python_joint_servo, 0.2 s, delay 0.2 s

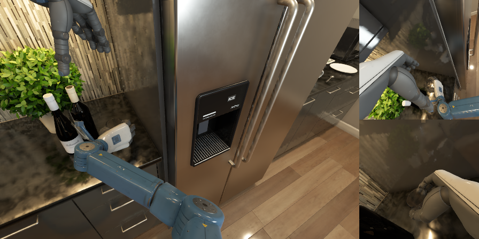R joints 47 1 -80 85 -21 -79 155, 781 259 70, 66 60 -46, 67 -74 0, 68, tips 22 20 177, 30 109 178, 5 110 178, -18 108 172, -39 106 155. L joints 109 46 -76 121 80 -97 73, 626 152 490, 0 0 -100, -100 0 0, 136, tips 21 16 175, 30 -148 177, 6 -149 178, -18 -150 173, -40 -147 146. Torso joints 497. Camera 231 -221 676, 74 20 -64, 27 -96 1
right.servo_j([0.820, 0.011, -1.397, 1.485, -0.374, -1.385, 2.704])
right.gripper.move(0.068)
right.move_thumb(0.022, 0.020, 0.177)
right.move_index(0.030, 0.109, 0.178)
right.move_middle(0.005, 0.110, 0.178)
right.move_ring(-0.018, 0.108, 0.172)
right.move_little(-0.039, 0.106, 0.155)
left.servo_j([1.909, 0.811, -1.323, 2.118, 1.398, -1.699, 1.270])
left.gripper.move(0.136)
left.move_thumb(0.021, 0.016, 0.175)
left.move_index(0.030, -0.148, 0.177)
left.move_middle(0.006, -0.149, 0.178)
left.move_ring(-0.018, -0.150, 0.173)
left.move_little(-0.040, -0.147, 0.146)
torso.move(0.497)

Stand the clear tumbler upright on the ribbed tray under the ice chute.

right.servo_j([0.845, 0.015, -1.378, 1.534, -0.344, -1.423, 2.668])
right.gripper.move(0.053)
right.move_thumb(0.023, 0.046, 0.173)
right.move_index(0.030, 0.095, 0.176)
right.move_middle(0.006, 0.101, 0.176)
right.move_ring(-0.018, 0.104, 0.172)
right.move_little(-0.039, 0.107, 0.155)
